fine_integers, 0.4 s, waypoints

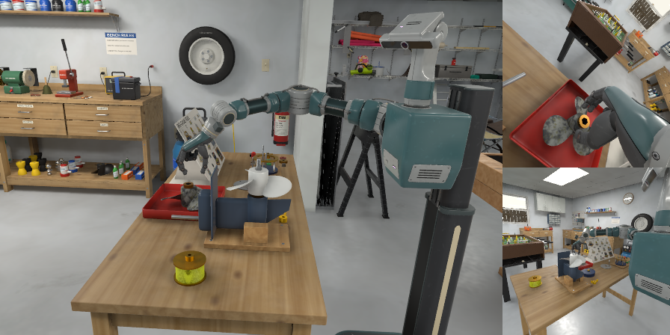R 728 -119 148, -1 1 -100, 99 13 -1, 45, tips 15 17 124, 23 77 125, 6 77 125, -10 40 66, -22 39 59. Camera 489 1075 557, 3 -95 -31, -100 -4 3
72799,-11861,14787,-20633,-23498,29,4492,1468,1709,12400,2332,7688,12530,594,7712,12491,-959,4004,6604,-2151,3890,5919

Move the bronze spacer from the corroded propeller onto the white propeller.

75540,-14911,11987,-19591,-24468,-83,4597,1456,1584,12396,2327,7732,12526,591,7704,12498,-930,4012,6607,-2108,3896,5923
